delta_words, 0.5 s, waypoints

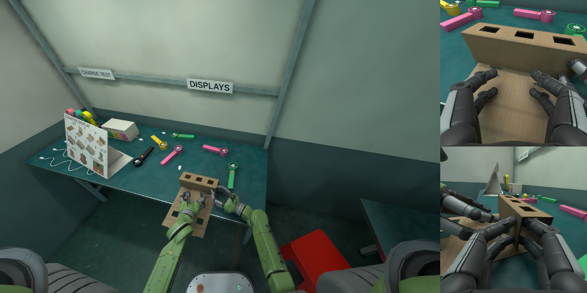R -37 720 386, -82 7 57, 57 -6 82, 0, tips 19 0 144, 18 11 146, -18 8 146, -18 -5 145. L -136 736 369, 3 55 83, 100 0 -4, 56, tips 18 36 147, 18 -36 147, -18 -37 146, -18 38 147. Base. Camera 766, 0 70 71, 100 0 0

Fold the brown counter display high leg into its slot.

R down 7 near 3 tipaway 4t500527481i500457467m500457465r500538471 L left 3 down 15 near 3 tipnear 1 open 1t500500500i500500500m500492502r500491500 B500500500
